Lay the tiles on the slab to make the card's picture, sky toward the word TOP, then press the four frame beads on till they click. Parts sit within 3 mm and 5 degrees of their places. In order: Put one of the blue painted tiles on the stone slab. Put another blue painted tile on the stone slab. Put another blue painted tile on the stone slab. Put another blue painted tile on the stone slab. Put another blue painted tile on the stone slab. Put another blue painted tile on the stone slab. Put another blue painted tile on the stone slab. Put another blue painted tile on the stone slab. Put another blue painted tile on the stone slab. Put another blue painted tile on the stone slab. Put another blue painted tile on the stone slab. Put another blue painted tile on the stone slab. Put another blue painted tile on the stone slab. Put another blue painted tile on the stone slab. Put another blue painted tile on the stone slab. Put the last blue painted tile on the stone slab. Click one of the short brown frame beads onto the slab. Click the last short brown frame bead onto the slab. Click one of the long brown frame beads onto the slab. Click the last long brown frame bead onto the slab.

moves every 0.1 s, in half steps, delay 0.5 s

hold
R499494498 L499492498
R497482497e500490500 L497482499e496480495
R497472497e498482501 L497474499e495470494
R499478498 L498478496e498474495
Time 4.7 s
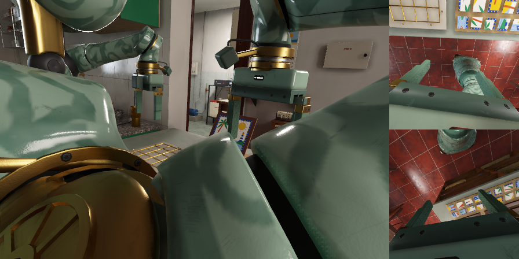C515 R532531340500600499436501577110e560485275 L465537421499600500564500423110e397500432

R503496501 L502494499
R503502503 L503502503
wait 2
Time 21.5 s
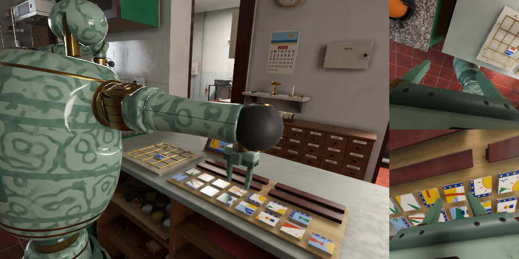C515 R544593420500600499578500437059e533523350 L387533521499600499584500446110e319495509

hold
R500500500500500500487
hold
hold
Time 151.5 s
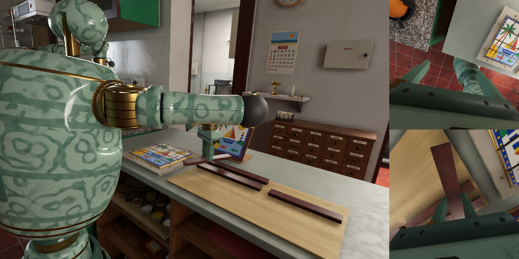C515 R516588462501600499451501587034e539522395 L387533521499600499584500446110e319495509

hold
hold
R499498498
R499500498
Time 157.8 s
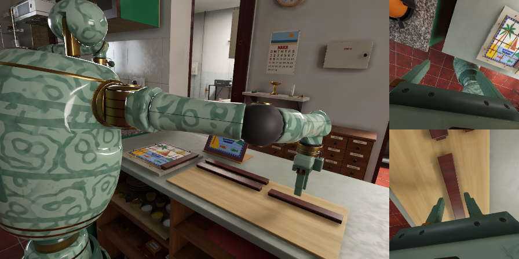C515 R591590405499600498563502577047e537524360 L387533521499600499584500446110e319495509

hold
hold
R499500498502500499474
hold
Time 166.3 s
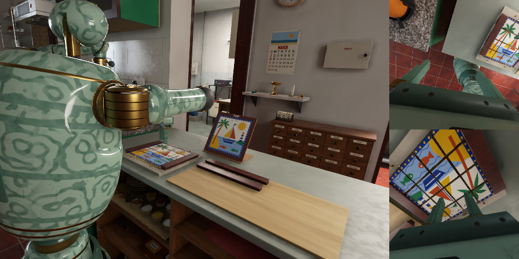C515 R470586503500600500460500592047e509522446 L387533521499600499584500446110e319495509

R611500445500550500500
R609500446497550499500
R607498446497548499500
R604498448500548500500
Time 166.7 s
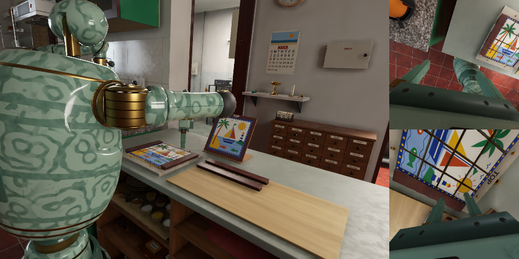C515 R495586491500600500498500600047e526524429 L387533521499600499584500446110e319495509

R591498454500544500500
R568500467499534498500
R541500479499522498500
R516500491500510500500
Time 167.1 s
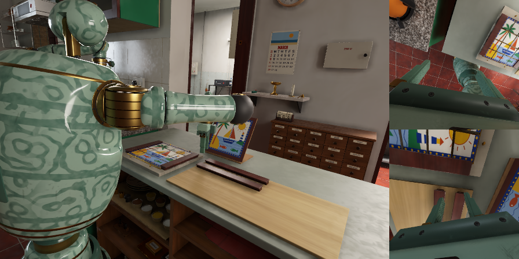C515 R519586479500600499535501594047e535524411 L387533521499600499584500446110e319495509

hold
R500498500
hold
R505502496
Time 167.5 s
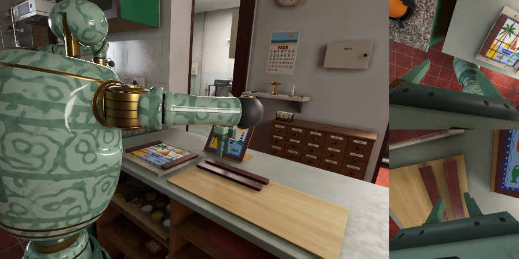C515 R537586470500600499561501579047e539525399 L387533521499600499584500446110e319495509

R513508490
R527516477
R540524466
R541524466
R534518473
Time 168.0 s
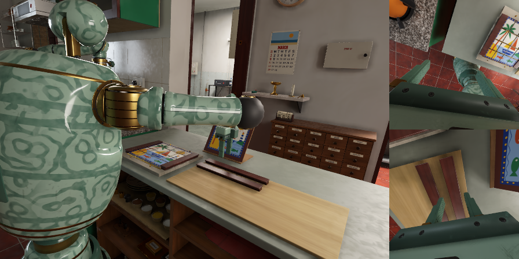C515 R538586469500600499563501577047e539525398 L387533521499600499584500446110e319495509

R519522485
R507530492
R501530497
R500522500
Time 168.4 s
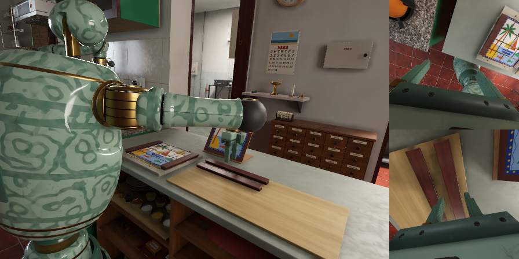C515 R544590465500600499563501577047e540526394 L387533521499600499584500446110e319495509

R500512500
hold
hold
R498498501499500498474
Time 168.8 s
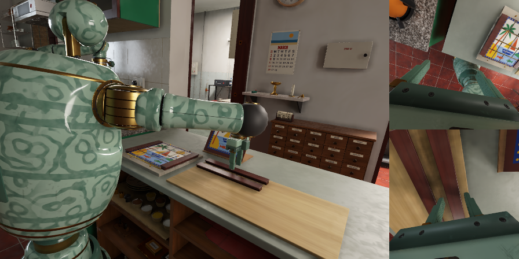C515 R549597461499600499563501577047e540528391 L387533521499600499584500446110e319495509

hold
hold
hold
hold
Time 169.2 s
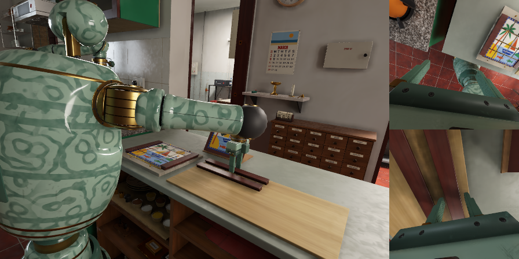C515 R549599461500600499563501577047e540530391 L387533521499600499584500446110e319495509

hold
hold
R501498497
R500498496
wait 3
R500484500
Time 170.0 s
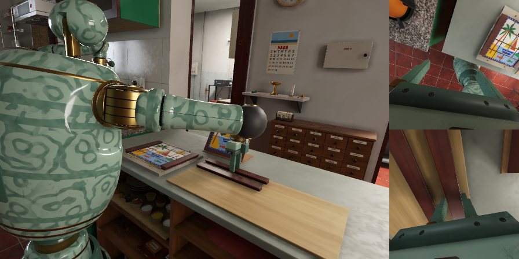C515 R549599461500600498563501577034e540530392 L387533521499600499584500446110e319495509

R496466502
R482450513
R466444531
R444458554
R425476572
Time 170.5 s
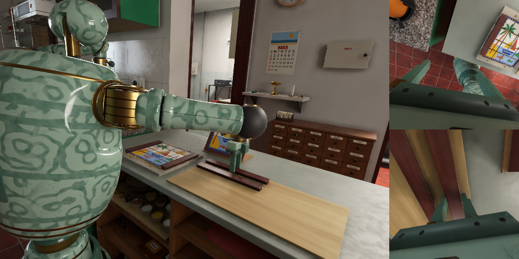C515 R549599461500600498563501577034e540529391 L387533521499600499584500446110e319495509

R417490578
R415496578
R417498578
R416498580
